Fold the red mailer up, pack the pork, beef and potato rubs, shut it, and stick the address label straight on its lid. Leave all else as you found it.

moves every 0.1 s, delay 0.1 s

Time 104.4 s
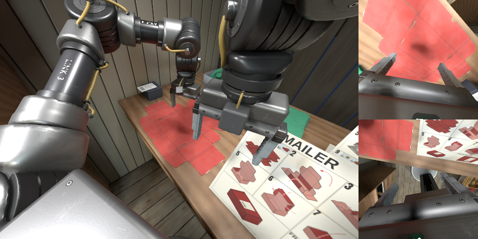C542 R524555291500600500587500450110e578476254 L508591370500600500413500550110e451509349 E530542

hold
R500498500 L500498500
R500493500e500494500 L500493500e500494500
R500487500e500487501 L500487500e500487500
R500481499e500480500 L500480499e500480500
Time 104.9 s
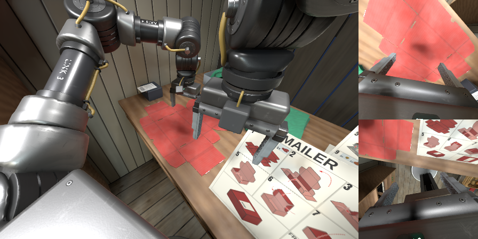C542 R524554291500600500587500450110e578477254 L508591370500600500413500550110e451509349 E530542

R500476499e500477498 L500476499e500477499
R500474500e499476498 L500474500e500476499
R500475500e499477499 L500475500e500477499
R500477500e500478500 L500477500e500478500
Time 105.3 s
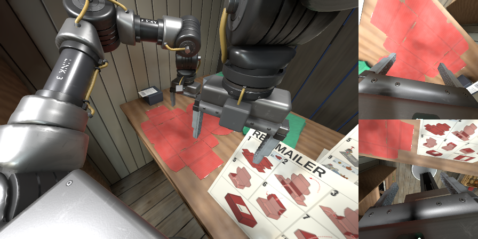C542 R524553292500600500587500450110e577477254 L508590370500600500413500550110e451509349 E530542

R500479500e500479500 L500479500e500479500
R500479500e500479500 L500479500e500479500
R500478499e500479499 L500478500e500479500
R500480499e500480500 L500480499e500480500
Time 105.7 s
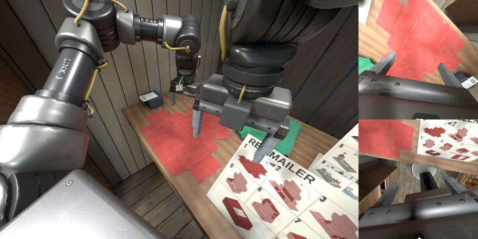C542 R524553292500600500587500450110e577477253 L508589370500600500413500550110e451509349 E530542

R500480500e500480500 L500480499e500480500
R500481500e500480501 L500480500e500480500
R500480500e500479500 L500479500e500479500
R500480500e501479501 L500480500e500480500
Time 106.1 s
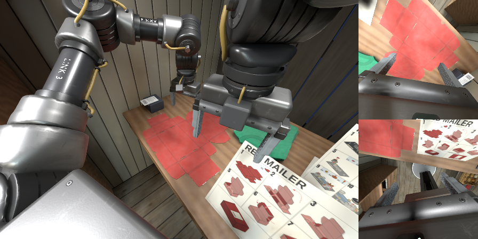C542 R524553291500600500587500450110e577477253 L508589370500600500413500550110e451509349 E530542

R500478500e500478500 L500479500e500479500
R500480499e501479501 L500480500e500480500
R500484499e502481503 L500484500e500481501
R500491500e502488504 L501491499e500488502
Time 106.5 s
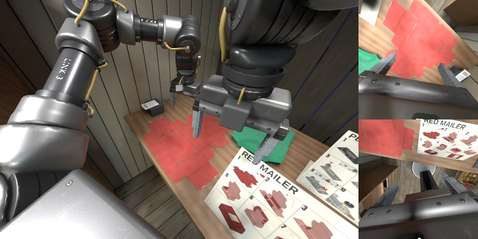C542 R524554291500600500587500450110e578476254 L508590370500600500413500550110e451508349 E530542

Re501495502
L500500500
hold
hold
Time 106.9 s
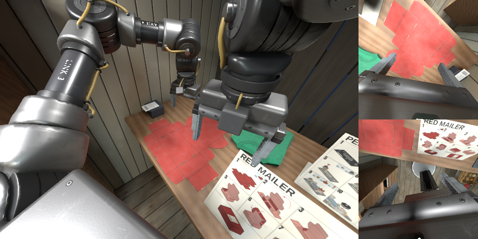C542 R524555292500600500587500450110e578477254 L508591370500600500413500550110e451509349 E530542

hold
R522502493500517500460 L512496489500509500460
R545505487500535500460 L524493479500519500460
R558507484500543500460 L533491473500524500460
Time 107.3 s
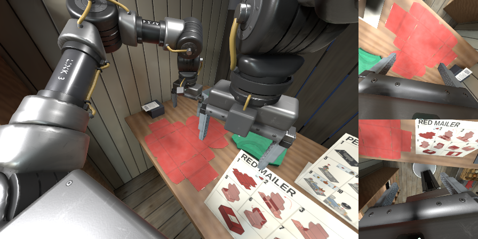C542 R530556290500600500578500437108e582477254 L511590367500600500418501557110e453509349 E530542

R560506483500544500460 L534491471500524501460
R557506483500543500460e547509476 L530491473500522500460e524488489
R553506484500543500460e541503466 L525492476500521500460
R550505485500543499460e536503464 L524492476500521500460
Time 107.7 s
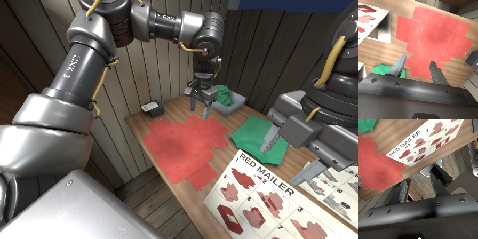C542 R556559283499600500518500402046e606481243 L524586355500600500444500583047e464503344 E530542

R551505485500543499500e535507467 L527492474500523499473
R554506485500543500500e530506464 L530491474500523499500
R556506485500543500500e527505461 L532491473500523500500
R555506484500543500500e523506462 L531491473500523500500
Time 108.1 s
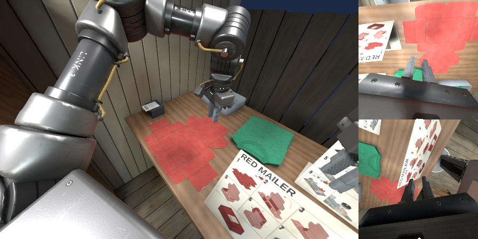C542 R576561277499600500464500407021e617483231 L535583346500600500470500596020e473500340 E530542

R554506484500543499500e519506463 L529491473500524500500
R552506485500542499500e518508466 L527491474500523500500
R552505486500543499500e514506467 L528491474500523500500
R553505486500544499500e512507470 L530492474500523500500
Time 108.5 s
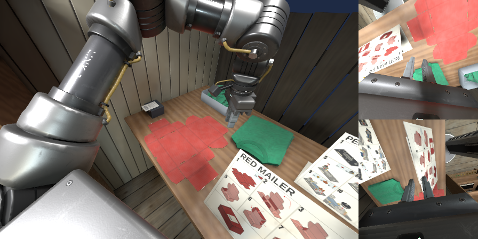C542 R598564271500600500416500446021e627487216 L547580335500600500504500600020e484497333 E530542

R553506486500545499500e513511475 L530493474500523500500
R550506486500546500500e515515479 L528492475500522500500
R546505487500548500500e513514482 L526492476500521500500
R535503491500548499500e504504487 L526492476500521500500
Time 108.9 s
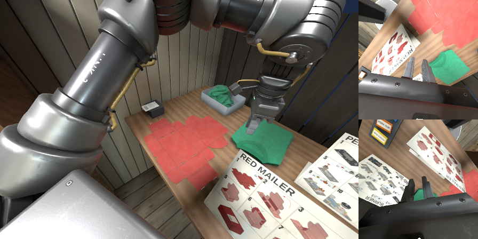C542 R622567264499600501402499518021e634493203 L561576323499600501540500592020e497494320 E530542

R521501495499547499500e499498493 L527492475499522499500
R509499498500544499500e498498498 L526492476499522499500
R502499500500539499500 L523493480500519500500
R500499501500528499500 L516495486500513500500
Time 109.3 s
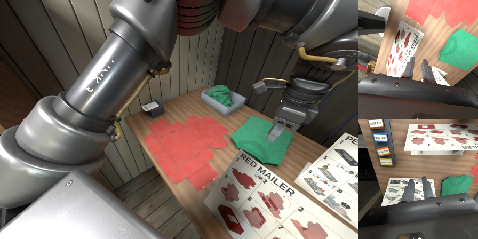C542 R628567262499600500427499568021e634493200 L571573314500600500563500577020e505493312 E530542

R500500501500516500500 L510498491500507500500
L504499497500503499500
hold
R498499500500500499500
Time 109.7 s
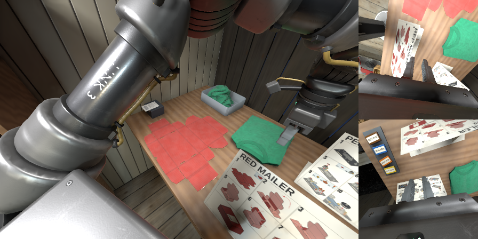C542 R628568263500600501442499582021e634494201 L574572311500600500571500571020e509493306 E530542

R499499500
R500499500500500500500
hold
hold
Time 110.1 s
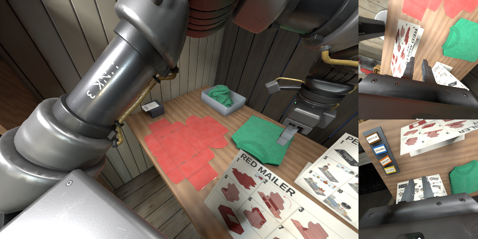C542 R628567263500600500443500582021e634493201 L574572311500600500571500571020e509493306 E530542

B500500502
R499500500 B500500510
B500500521
B500500532
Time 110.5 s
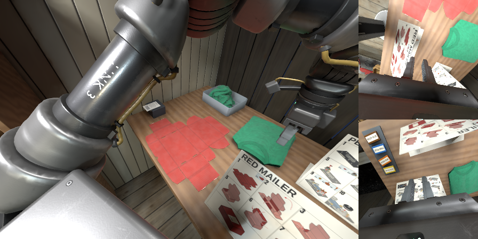C542 R628567263500600501443499582021e634494201 L574572311500600500571500571020e508493307 E530542

L498500502 B500500541
R498500503 B500500550
B500500558
B500500565
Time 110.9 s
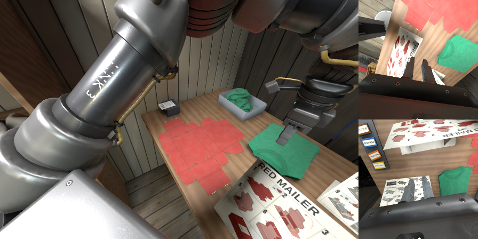C542 R627568263500600500443500582021e634494198 L574572311500600500571500571020e510493306 E530542

B500500570
R499499500 B500500575
R499499501 L498499501 B500500578
B500500581
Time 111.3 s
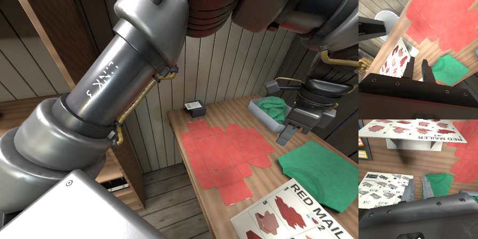C542 R627567263500600500443500582021e634494197 L574572311500600500571500571020e511493306 E530542

B500500580
L499500500 B500500577
B500500574
B500500569
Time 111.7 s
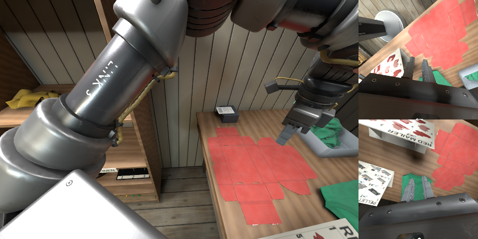C542 R628567263500600500443500582021e634493197 L574572311500600500571500571020e511492306 E530542

B500500565
B500500557
B500500548
R500500499 B500500540
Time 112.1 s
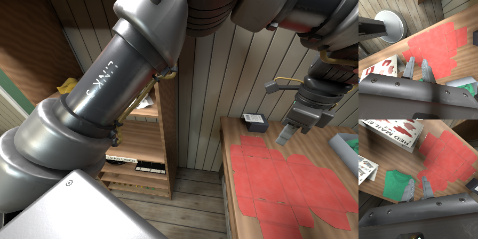C542 R628567263500600500443500582021e634493198 L574572311501600500571500571020e510493306 E530542

L501500498 B500500530
R501500497 B500500520
hold
L501499498 B505500501
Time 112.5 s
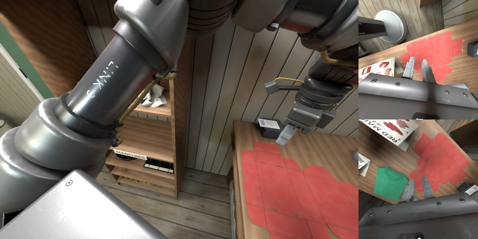C542 R628567263500600500443500582021e634493200 L574572311501600500571500571020e509493306 E530542

B516500498
B529500498
B540500497
B550500497
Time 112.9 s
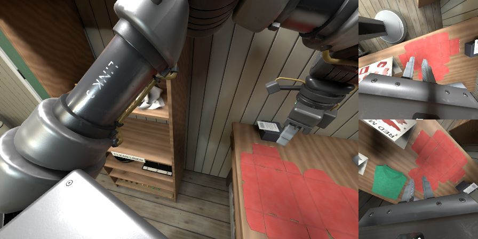C541 R628567263500600501443499582021e634494201 L574572311501600501571499571020e508493306 E530542

B557500496
L501501502 B562500495
B563500495
B562500496
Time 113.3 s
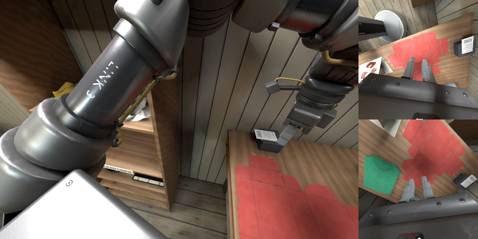C542 R628567263500600500443500582021e633494198 L574572311500600500571500571020e506493303 E530542

B558500496
B550500496
B541500497
B530500498
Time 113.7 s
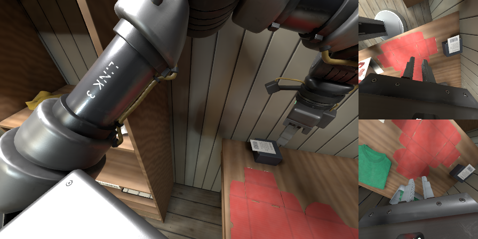C542 R628568263500600500443500582021e633493197 L574573311500600500571500571020e506493303 E530542

B517500499
B506500498
B500500490
B499500478
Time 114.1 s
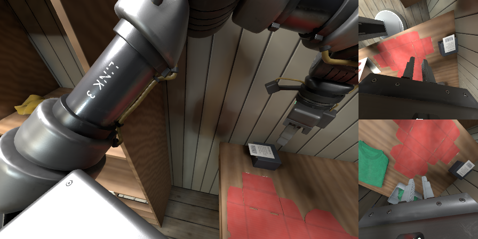C542 R628568263500600500443500582021e634494201 L574573311500600500571500571020e508493306 E530542

R500500498 B500500465
R503501499 L503501500 B500500453
R503501499 B500500442
L502500498 B501500434
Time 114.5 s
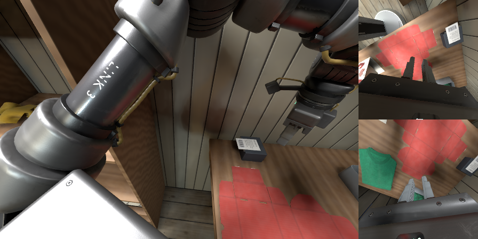C542 R628567262500600500443500582021e635494203 L574573311501600500571500571020e507493306 E530542

B501500429
R499499498 B500500426
R499499499 B499500424
B500500425
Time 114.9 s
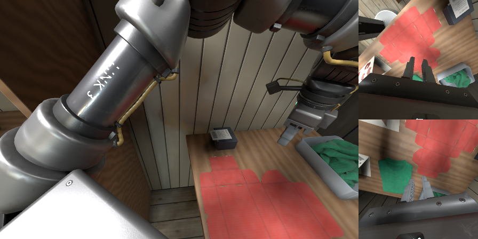C542 R628567262500600500443500582021e635494204 L575572310500600500571500571020e506493306 E530542

B500500430
B500500437
B500500444
B500500454
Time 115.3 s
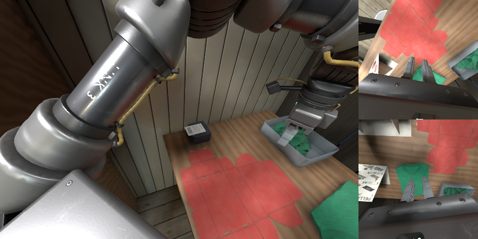C542 R628567262500600501443499582021e634494200 L575572311500600500571500571020e508493306 E530542

B500500466
R498500502 L498500501 B500500479
L498500502
R498500503 L498500503
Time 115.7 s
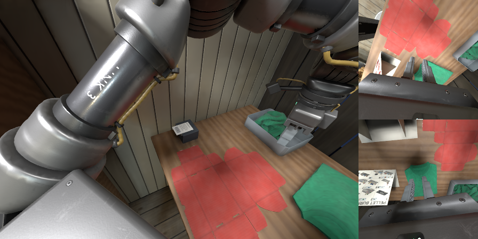C542 R628568262500600501443499582021e634494201 L574572311500600500571500571020e508493307 E530542

hold
hold
hold
hold
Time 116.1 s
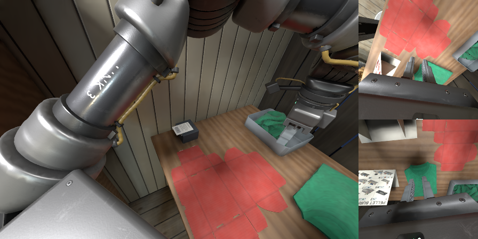C542 R628567263500600500443500582021e635494200 L574572311500600500571500571020e509493306 E530542

E497501
E479504
E449510
E419516
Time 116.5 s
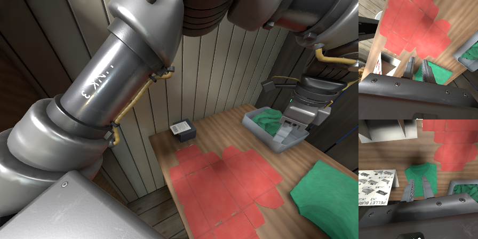C543 R625567272500600500436500577021e636493211 L568572316500600500565500576020e503492307 E526542

E402520
E406519
E431514
hold
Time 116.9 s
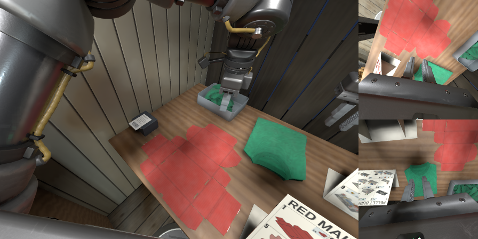C547 R599566317500600500412500547021e633492265 L530570336500600500531500595020e473491302 E503547

hold
hold
hold
hold
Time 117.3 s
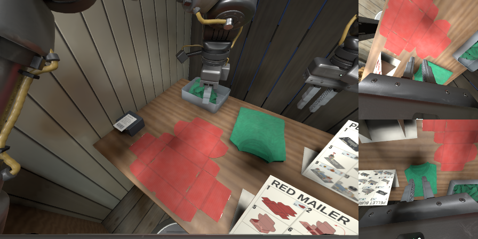C548 R594565322500600500409500542021e631492272 L524570338500600500526500597020e469491301 E500548

hold
R498503501500502500500 L500503501
R489517506500511502500 L499517506501502498500
R479533512500521504500 L498532512502504496500
R473544517499527505500 L497541516502505495500
R471547519499528506500 L497543517502506495500
